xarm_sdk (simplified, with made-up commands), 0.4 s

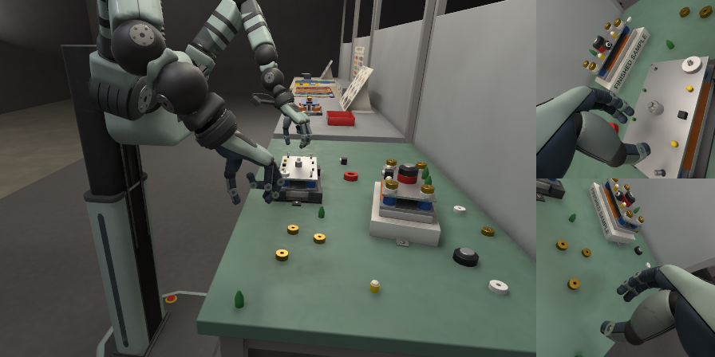R 374 -389 1017, 0 0 -100, 94 34 0, 38, tips 12 14 104, 20 64 105, 5 65 105, -8 34 55. L 424 92 977, 0 -1 -100, -87 50 -1, 39, tips 12 -14 104, 20 -65 105, 5 -65 105, -8 -34 55. Base. Camera 459 -885 1248, -11 92 -37, 99 12 1
right.set_servo_cartesian([373.5, -388.5, 1016.7, 179.8, 0.3, 110.0])
right.set_gripper_position(403)
right.move_thumb(12.3, 13.8, 104.3)
right.move_index(20.1, 64.4, 105.4)
right.move_middle(5.3, 64.9, 105.1)
right.move_ring(-8.5, 33.8, 55.3)
left.set_servo_cartesian([423.6, 92.4, 977.1, -179.5, -0.7, -119.8])
left.set_gripper_position(407)
left.move_thumb(12.0, -13.6, 104.2)
left.move_index(20.1, -64.9, 105.4)
left.move_middle(4.9, -64.8, 105.1)
left.move_ring(-8.3, -33.6, 55.5)
base.move(0.0, 0.0, 0.0)

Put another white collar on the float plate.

right.set_servo_cartesian([372.8, -388.2, 1017.1, 179.8, 0.3, 110.0])
right.move_thumb(12.4, 13.9, 104.4)
right.move_index(20.0, 64.5, 105.4)
right.move_middle(5.4, 64.9, 105.1)
right.move_ring(-8.5, 34.1, 54.9)
left.set_servo_cartesian([437.8, 185.7, 944.4, -179.5, -0.5, -122.0])
left.move_thumb(12.2, -14.3, 104.2)
left.move_index(20.1, -64.5, 105.4)
left.move_middle(4.9, -64.1, 105.1)
left.move_ring(-8.3, -33.6, 55.1)
base.move(-0.2, -0.2, 0.0)
